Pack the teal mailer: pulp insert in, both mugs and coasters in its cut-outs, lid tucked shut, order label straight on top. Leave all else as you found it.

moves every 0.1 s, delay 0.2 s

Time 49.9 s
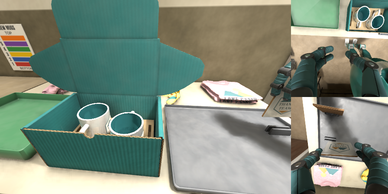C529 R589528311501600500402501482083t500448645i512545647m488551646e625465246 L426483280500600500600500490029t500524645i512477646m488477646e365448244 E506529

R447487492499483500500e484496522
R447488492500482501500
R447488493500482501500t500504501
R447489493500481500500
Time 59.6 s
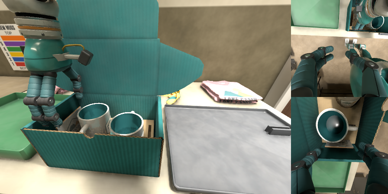C529 R452534309496600500502500400098t500442646i512556647m488557647e524471278 L426483280500600500600500490029t500524645i512477646m488477646e365448244 E506529

R546488491499511500500
R552493490499513500500
R554496489499514499500
R555498489499515499500
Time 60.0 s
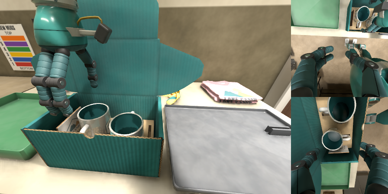C529 R469527306496600501487500401102t500440646i512558647m488559647e546469284 L426483280500600500600500490029t500524645i512477646m488477646e365448244 E506529

R555500490499516499500e555499498
R555502491499518499500
R555503491499518499500
R555504491499518499500
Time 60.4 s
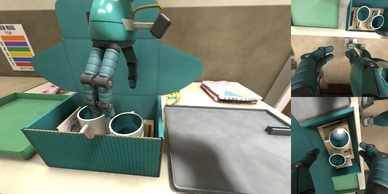C529 R493526301497600502464500407102t500440646i512558647m488559647e571469284 L426483280500600500600500490029t500524645i512477646m488477646e365448244 E506529

R555505492499519500500
R555505492499519500500
R555505492499519499500
R554506493499519499500e544496472
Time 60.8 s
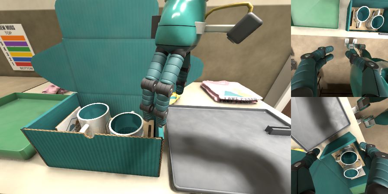C529 R517528297497600502439500421102t500440646i512558647m488559647e594470275 L426483280500600500600500490029t500524645i512477646m488477646e365448244 E506529

R554507493499519499500e543494468
R555507493499519499500
R555507492499518500500
R554506492499518500500
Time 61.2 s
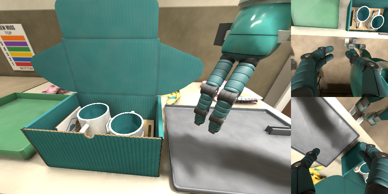C529 R542530293499600501419500441102t500440646i512558647m488559647e613468261 L426483280500600500600500490029t500524645i512477646m488477646e365448244 E506529

R554505492500517499500
R554506492500516499500
R555506493499516500500
R555506493499515500500
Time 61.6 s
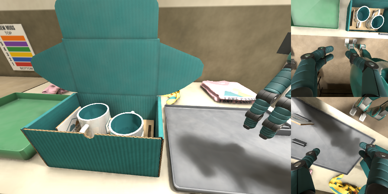C529 R566533290500600501406500465102t500440646i512558647m488559647e627465243 L426483280500600500600500490029t500524645i512477646m488477646e365448244 E506529

R554506493500514500500
R551506492500512500500
R548505493500510499500
R536504495500507499500
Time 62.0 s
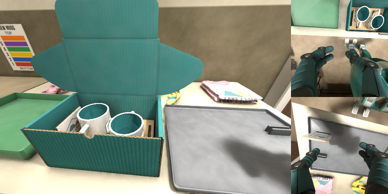C529 R590536286499600501401499487102t500440646i512558647m488559647e634460226 L426483280500600500600500490029t500524645i512477646m488477646e365448244 E506529

R524503497500504500500
R512501499
hold
R500500500
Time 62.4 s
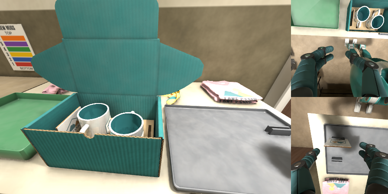C529 R604537284499600501400499496102t500440646i512558647m488559647e635457219 L426483280500600500600500490029t500524645i512477646m488477646e365448244 E506529

hold
hold
R499508499499500499500
R498516499e499504507
R499519499
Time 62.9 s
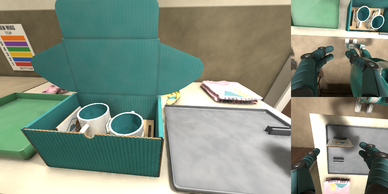C529 R604537284500600501400500496102t500440646i512558647m488559647e635458220 L426483280500600500600500490029t500524645i512477646m488477646e365448244 E506529

R500517500t500505500i500497500m500497500
R500516500t500511500i500490500m500489500
R500514500t500509500i500495500m500494500
R500508500t500502500i500499500m500499500
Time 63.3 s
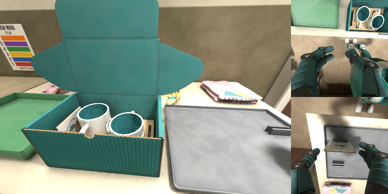C529 R604545284500600500400500496098t500442646i512557647m488558647e635460222 L426483280500600500600500490029t500524645i512477646m488477646e365448244 E506529

Rt500506500i500497500m500497500
Rt500511500i500492500m500492500
Rt500513500i500491500m500491500
Rt500512499i500491500m500488500
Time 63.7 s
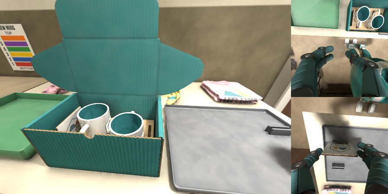C529 R604548284501600500400501496086t500449646i512551647m488553647e635461222 L426483280500600500600500490029t500524645i512477646m488477646e365448244 E506529

Rt500512499i500493500m500485500
Ri500494500m500483500
R500500500m500484500
Rt500508500i500500499m500487501
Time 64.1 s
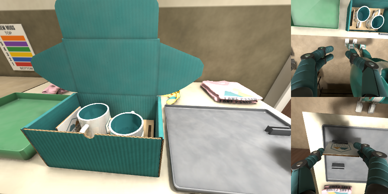C529 R604548284501600500400500496078t500453646i512541647m488554646e635461222 L426483280500600500600500490029t500524645i512477646m488477646e365448244 E506529

Rt500505500i500503500m500489500
Rt500503500i500505500m500491500
Rt500502500i500506500m500492500
R500499500t500502500i500505500m500493500
R500491500t500502500i500504500m500494501
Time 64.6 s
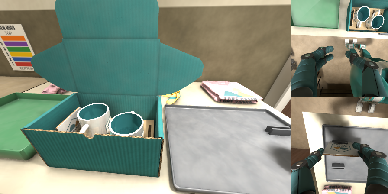C529 R604548284501600500400501496079t500451646i512542647m488554646e635461222 L426483280500600500600500490029t500524645i512477646m488477646e365448244 E506529

R500482500t500502500
R498476500500501500500
R495474500500502500500t500505500i500499500m500492500
R485472502500506500500t500509500i500496500m500490500
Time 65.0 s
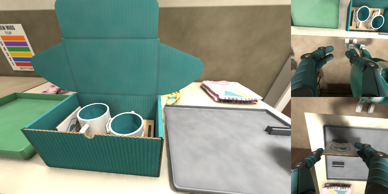C529 R604543284501600500400501496083t500450646i512546647m488553647e635458221 L426483280500600500600500490029t500524645i512477646m488477646e365448244 E506529

R472471505500511500500t500511500i500494500m500488500 L501500502499499500500
R460474508499516500500 L503500511495493500500
R453478510499520500500t500509500i500498500m500490500 L506499521490487500500e513508532
R449482511500522500500t500506500i500501500m500491500 L508499529485480500500e518499534
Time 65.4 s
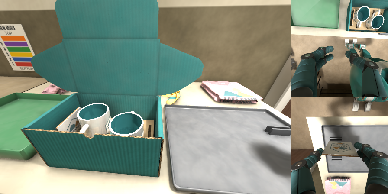C528 R595531285501600500400501509079t500451646i512543647m488553646e633457226 L426483281500600499600500492029t500524645i512477646m488477646e366450248 E506529

R448484511500524501500t500504500i500503500m500492500e484505540 L508498531483476499500e519494530
R448488510499526501500t500503500i500504500m500493501e480505543 L508498529482475497500e517494524
R447488510500527500500t500502500i500504500m500494501e475505544 L506498527482474495500e515498519
R446491510500528500500i500503500e471505543 L505499526482474493500
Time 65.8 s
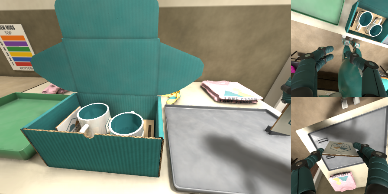C529 R572523290501600499409501542080t500451646i512543647m488553646e626460243 L430482293505597476597501523029t500524645i512477646m488477646e374448261 E506529

R447491511500528501500m500494500e468503541 L505500525483474491500
R447492510499527501500t500505500i500499500m500492500e465502540 L505500524485474490500
R447492509500527501500t500508500i500497500m500490500e461500537 L504500523486474489500
R447490509500527500500t500509500i500496500 L504499523487474487500
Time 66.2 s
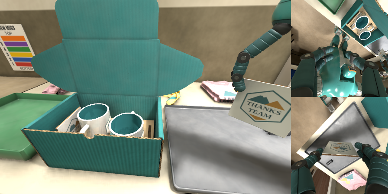C529 R549519295501600499434501575082t500450646i512546647m488553647e612461262 L433482304529586457580502559029t500524645i512477646m488477646e378452267 E506529

R446490509500526500500 L504499523488474485500
R446493510500524500500t500508500i500499500m500491500 L505500524490474484500
R448495511500522501500t500506500i500501500m500492501 L505499525491474483500
R451499510500519501500t500504500i500502500m500493501 L506499526493475482500
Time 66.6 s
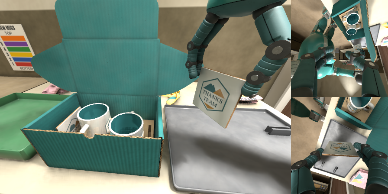C529 R525515299501600499467502595080t500451646i512543647m488553646e592460276 L436481314562568460552503586029t500524645i512477646m488477646e377456267 E506529

R455502509500516501500t500503500i500503500m500494501 L506500527495475482500
R467503508501510500500i500503500m500494500 L505499524497480486500
R480503505501505500500i500502500m500493500 L505499518498486490500
R491502503t500505500i500499500m500491500 L504499510
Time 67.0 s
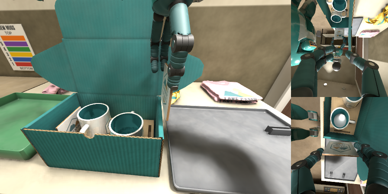C529 R505515303500600498494502600081t500451646i512545647m488553647e575461282 L439480326588545483517503598030t500524645i512477646m488477646e373461263 E506529

R498501501500501501500t500507500i500498500m500490500 L501500503500498498500
hold
Rm500492501
R500502500t500506500
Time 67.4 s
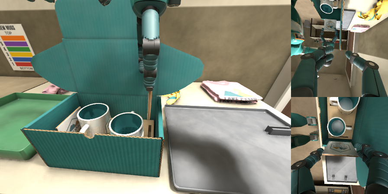C529 R501516304500600499497501600081t500451646i512545647m488553646e572461283 L440480330592539491509504600030t500524645i512477646m488477646e372463262 E506529

R500511500501499499500t500505500i500501500m500493500
R500521500501499498500
R499528500500499498500m500492500e497510501
R499530500
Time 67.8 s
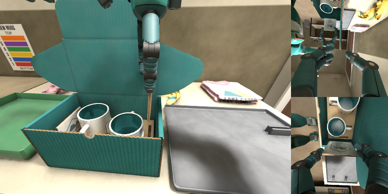C529 R501519304501600500496500600081t500451646i512544647m488553647e572463283 L440480330592539491509503600030t500524645i512477646m488477646e372463262 E506529

R500530500
R501529500
R500524500
R500517500m500493501
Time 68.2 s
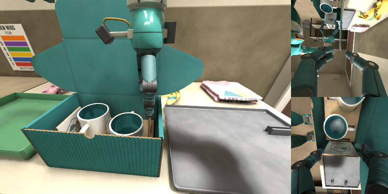C529 R501532304502600499496501600081t500451646i512545647m488553646e571470283 L440480330592539491509503600030t500524645i512477646m488477646e372463262 E506529

R500509500t500504500
hold
Rt500505500m500491500
R500500500t500506500i500499500m500490500
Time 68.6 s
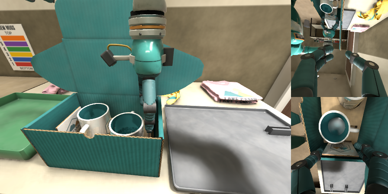C529 R501538304502600500496500600081t500451646i512545647m488553647e571472283 L440480330592539491509503600030t500524645i512477646m488477646e372462262 E506529

L502500500
R499501500m500492500 L509503499
L517507498
R500502500t500505500i500501500 L521509498
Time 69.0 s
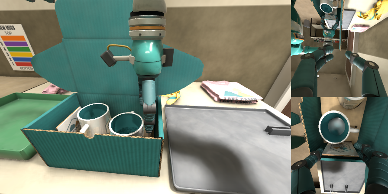C529 R501538304502600500496500600081t500451646i512544647m488553646e571473283 L441480330592539491509503600030t500524645i512477646m488477646e373463262 E506529

R500503500m500493501 L521508498
R500504500t500504500 L519508498500499501500
R500505500 L516507499
R500507500t500505500m500491500 L509504499
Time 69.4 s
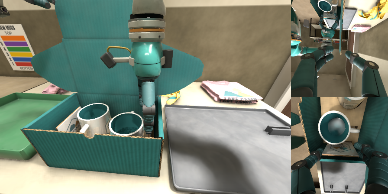C529 R501539304502600500496500600081t500451646i512545647m488553646e570473283 L450484329592539491509503600030t500524645i512477646m488477646e373464263 E506529

R500510500t500506500i500499500m500490500
R500512500t500507500 L500500500
R500513500m500492500
R500512500t500506500
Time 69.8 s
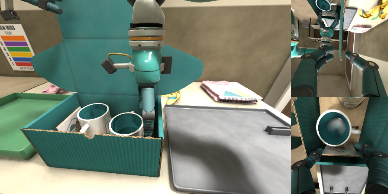C529 R501543304502600500496500600081t500451646i512545647m488553647e570476283 L453485329591540491508503600030t500524645i512477646m488477646e373465264 E506529

R500510500t500505500
R500506500i500501500m500493501
Rt500504500
hold
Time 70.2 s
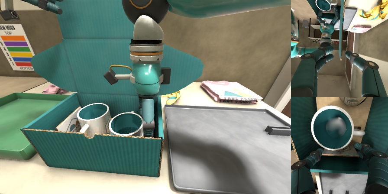C529 R501548304502600500496500600081t500451646i512544647m488553646e570478283 L453485329591540491508503600030t500524645i512477646m488477646e373465264 E506529

Rm500492500
Rm500493500 Lt500497500i500503500m500503500
Rt500501500m500498500 L500503501500501499500t500496500i500504500m500504500
Rt500499500m500501500 L500505501i500504500m500504500
Rt500498500i500502500m500502500 L500504501t500496500i500504500m500504500
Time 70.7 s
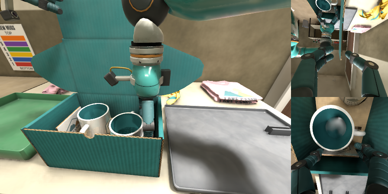C529 R501548304502600500496500600082t500450645i512545647m488553646e570478283 L453486329592539491508503600026t500522645i512479646m488479646e374465264 E506529

R500498500t500497500i500504500m500503500 L500501500501500500500t500496500i500504500m500504500
R500489500t500496500i500505500m500505500 L500500499504500500500t500496500i500504500m500504500
R500479500t500495500i500508500m500504500 L499500497508500499500t500496500i500504500m500504500
R500472500i500507500m500500501e501481502 L499500496513500499500t500496500i500504500m500504500
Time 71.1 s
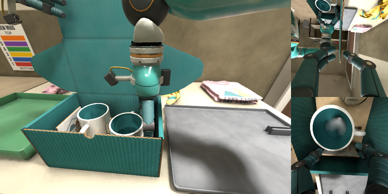C529 R501546304502600500496500600088t500447645i512548647m488557646e570477283 L453487329592539492509501600016t500517645i512484646m488484646e373466264 E506529

R500469499t500498500m500497500 L499501496517500499500t500496500i500504500m500504500
R500467499 L500501496520500498500t500496500i500504500m500504500
R501468498 L500503497523500498500t500496500i500504500m500504500
R508468493 L500506499527500497500t500496500i500504500m500504500
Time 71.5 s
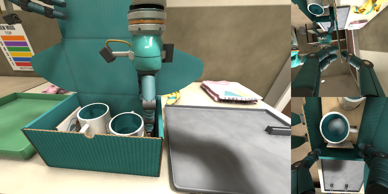C529 R501533304502600500496500600094t500444646i512554647m488556647e571469283 L453487328593538501509477597007t500512645i512488646m488488646e369466258 E506529

R516468487 L499509499531500497500t500501500i500499500m500504500
R524468483500500499500 L500514499532499497500m500505500
R528466484 L500518499532499497500i500501499m500505500
R531463492 L500521500533500498500t500488496i500508498m500504498
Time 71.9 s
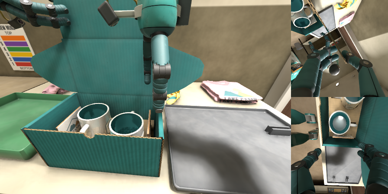C529 R507519299502600500496500600094t500444646i512555647m488555646e578462282 L453490327594530517506437577009t500516647i512487647m488492646e365469251 E506529

R532461500 L500524500535500498500t500479491i500514495m500508495
R533460506500499501500e527478485 L500528500537500497500t500471487i500519493m500512493
R532462511500498503500m500499500e528481483 L499531501537500496500t500472486i500516493
R529465521502497509500 L499531502538499497500t500475487i500512495m500505497
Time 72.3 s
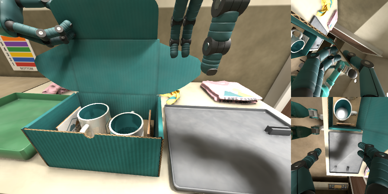C528 R521502298502600501495500600094t500444646i512555647m488555646e591453276 L453497327595513528503406535001t500514646i512492645m488501642e363484245 E506529

R525470531503496516500 L498529502538499497500t500477488i500507497m500506497
R520479538504494520500 L498526501535499497500i500504498m500508495
R514486541506493522500 L499522501530499497500i500502499m500511494e524543495
R510491541506493523500 L498515500518500499500i500501500e515524497
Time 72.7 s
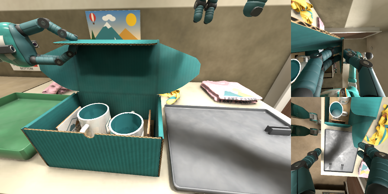C528 R531489310480598504489494599093t500444646i512555647m488555646e603452268 L453506327595491530498402480000t500513646i512498643m488498644e371511240 E506529

R508494539505494522500 L498508497505500500500i500499500m500513493e504508496
R507496532505495518500 L498500491490500501500
R504496522504496512500 L497492485479500502500
R501498511502498506500 L496487480474500502500t500478489i500508496
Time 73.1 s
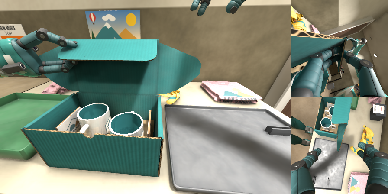C529 R535486326450586508484482597093t500444646i512555647m488555646e607461266 L453507325595487529497405468000t500513646i512497643m488497644e373514238 E506529

L496485477472500502500t500484492i500507497m500510495
L497484479470500502500t500495498i500503499m500503499
L497484483471501502500t500502500i500500499m500499500
L498487489478501502500t500503500i500499499m500497500
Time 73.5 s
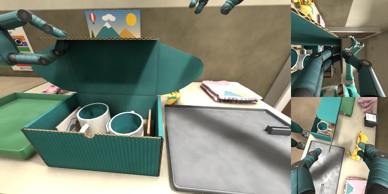C529 R535485329445583508483480597093t500444646i512555647m488555646e607462266 L452501316595503531500400507000t500512646i512495644m488498643e362495232 E506529

L499492493488500501500t500504500i500499499m500496500
L498497496495500500500t500504500i500498500m500495501
L496500498t500504500i500495501m500492502
L493499498t500511499i500485502m500484502
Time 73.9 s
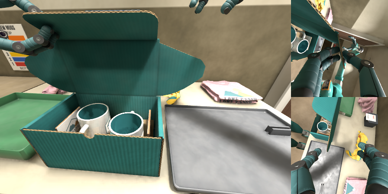C529 R535485329445583508484480597093t500444646i512555647m488555646e607462266 L451497313595511530502404528006t500516646i512493644m488494644e359483231 E506529

L490498497t500518499i500477502m500476502
L484496494t500524500i500472502m500471502e496490488
L478494492t500526500i500470501m500470501e495486484
L475492497498500501500t500522500i500474500m500474500
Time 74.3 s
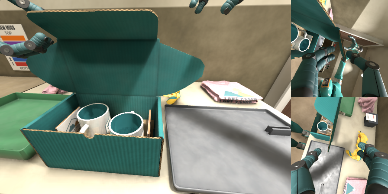C529 R535485329445583508484480597093t500444646i512555647m488555646e607462266 L447496311595511530502404529044t500533645i512472646m488472646e358480228 E506529

L474492506495500503500
L474492517489499508500
L475492525484497513500i500496500
R501502502e500499500 L476492529482496515500e507473523
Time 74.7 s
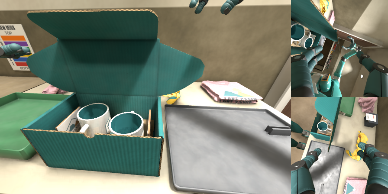C529 R535485329445583508484480597093t500444646i512555647m488555646e607462266 L435493313594519529508407537090t500554646i512447647m488447647e357470227 E506529

R500505505e500499499 L479493528482496515500m500499500e507495526
R499507508e496503503 L483495527482496514500e508508531
R499508509 L485495527482496514500e511512536
R500513513 L489496528482496515500e516511542
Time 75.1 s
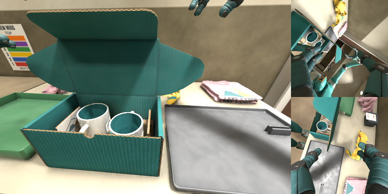C529 R535487330445583508483480596093t500444646i512555647m488555646e606462267 L426491325585547525524424561092t500555646i512445647m488446647e360464238 E506529

R499520520 L494497529482496515500
R498525524 L498501530482496514500
R496534522 L504518530483497513500
R495537518 L508533530485497512500
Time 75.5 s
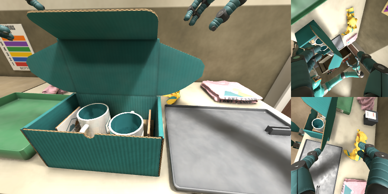C529 R535495338445583508483480597093t500444646i512555647m488555646e602466271 L422491338571569513534451580093t500555646i512445647m488446647e369468258 E506529

R494538510 L509546528487497511500
R493535504 L508551525490498510500
R494528501 L506544519493498507500
R496518501 L504530512495499505500
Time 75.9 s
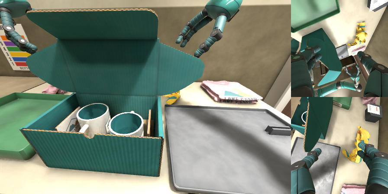C529 R532511343445583508483480597093t500444646i512555647m488555646e598474273 L425510349559581499537474589093t500555646i512445647m488446647e385472276 E506529

R498508500 L502515506
L500505501
hold
L500500500
